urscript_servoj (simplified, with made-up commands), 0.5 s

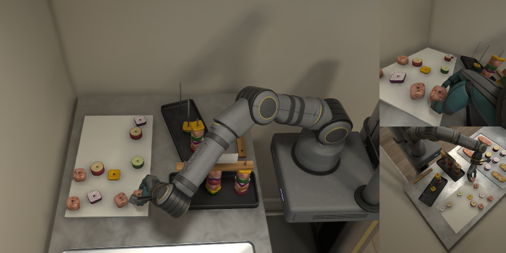R joints -8 56 38 70 -78 85 165, 593 142 54, 50 -4 -87, -9 -100 0, 17, tips 13 19 104, 13 60 105, 5 36 58. Torso joints 532. Base. Camera 486 774 1055, -3 -66 -75, -100 3 1
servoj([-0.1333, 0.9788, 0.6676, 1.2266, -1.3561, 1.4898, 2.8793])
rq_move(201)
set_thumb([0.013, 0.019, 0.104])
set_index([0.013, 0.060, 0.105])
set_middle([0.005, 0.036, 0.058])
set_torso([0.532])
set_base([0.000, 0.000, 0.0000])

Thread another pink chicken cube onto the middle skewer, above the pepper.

servoj([0.2081, 0.4906, 0.8368, 1.7019, -1.2404, 1.2980, 2.6965])
rq_move(249)
set_thumb([0.014, 0.032, 0.101])
set_index([0.015, 0.046, 0.102])
set_middle([0.005, 0.036, 0.054])
set_base([0.000, 0.000, 0.0002])
